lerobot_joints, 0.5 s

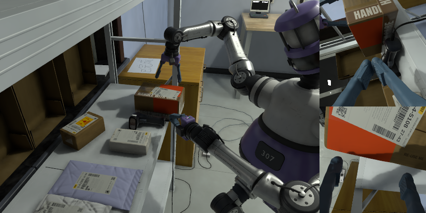R joints 42 130 -35 115 -59 84 -43, 266 -545 142, 10 -3 -99, 66 -74 9, 100. L joints 76 -5 -85 82 -73 14 -121, 402 -309 87, -5 -99 -14, 0 14 -99, 0. Torso joints 118. Camera 910 374 676, -46 -71 -53, -84 54 -1
{"right_j1.pos": 41.8, "right_j2.pos": 130.3, "right_j3.pos": -34.6, "right_j4.pos": 115.0, "right_j5.pos": -59.3, "right_j6.pos": 84.3, "right_j7.pos": -42.5, "right_grip.pos": 100, "left_j1.pos": 76.2, "left_j2.pos": -4.5, "left_j3.pos": -84.8, "left_j4.pos": 82.0, "left_j5.pos": -73.2, "left_j6.pos": 14.5, "left_j7.pos": -121.4, "left_grip.pos": 0, "t1.pos": 118.2}

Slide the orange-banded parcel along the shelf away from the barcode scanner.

{"right_j1.pos": 3.8, "right_j2.pos": 126.2, "right_j3.pos": -2.9, "right_j4.pos": 102.3, "right_j5.pos": -60.3, "right_j6.pos": 94.1, "right_j7.pos": -32.8, "right_grip.pos": 100, "left_j1.pos": 75.8, "left_j2.pos": 2.2, "left_j3.pos": -85.3, "left_j4.pos": 80.4, "left_j5.pos": -72.7, "left_j6.pos": 20.0, "left_j7.pos": -122.9, "left_grip.pos": 0, "t1.pos": 118.7}
